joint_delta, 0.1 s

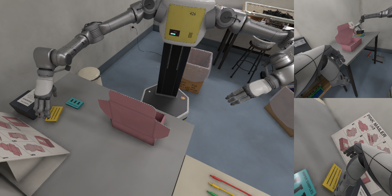R joints 45 59 -29 67 66 -58 -11, 769 -568 890, 7 -13 -99, 97 26 3, 104, tips 8 -17 130, 25 119 131, 7 119 132, -11 120 128. L joints 30 83 -28 116 118 -48 -13, 550 302 961, -13 -40 -91, -69 69 -21, 54, tips 13 -16 134, 25 -86 136, 6 -86 135, -11 -86 131. Torso joints 673. Base. Camera 1141 -51 1484, -67 -9 -74, -20 98 6

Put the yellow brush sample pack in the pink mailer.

R512491493470483510499500t500500499i500500501m500500500 L499500501500501500500501t500500500i500500500r500499500 B500500500
